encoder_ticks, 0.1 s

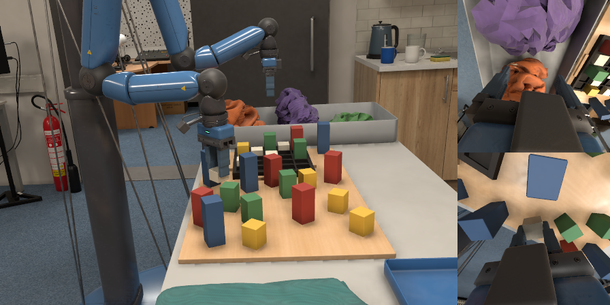R joints 15 -22 116 0 -93 -58, 290 -273 88, 0 0 -100, 68 -74 0, 37. L joints 10 6 107 0 -112 -10, 454 282 185, 0 0 -100, 0 -100 0, 94. Torso joints 815. Base. Camera 382 -1309 480, -6 95 -32, 100 4 -6
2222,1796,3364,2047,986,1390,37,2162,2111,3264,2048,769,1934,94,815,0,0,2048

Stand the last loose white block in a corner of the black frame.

2189,1825,3447,2048,871,1456,27,2161,2112,3263,2048,769,1935,94,815,0,0,2048
